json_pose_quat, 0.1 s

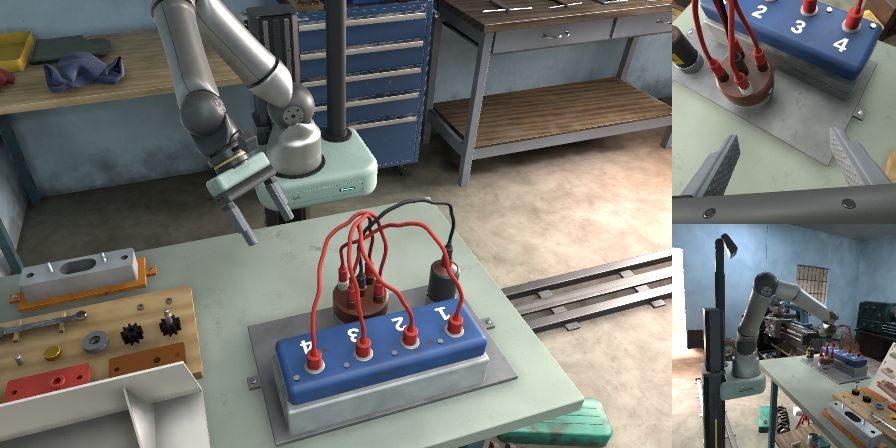R 502 -148 220, 51 35 -79, 56 -83 0, 80. Base. Camera 1272 -255 819, -76 23 -61, 29 96 -1
{"arm": {"position": [0.502, -0.148, 0.220], "rotation": [0.097, -0.904, -0.276, -0.312], "gripper": 0.080}, "base": [0.000, 0.000, 0.000]}

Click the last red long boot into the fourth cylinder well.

{"done": true}
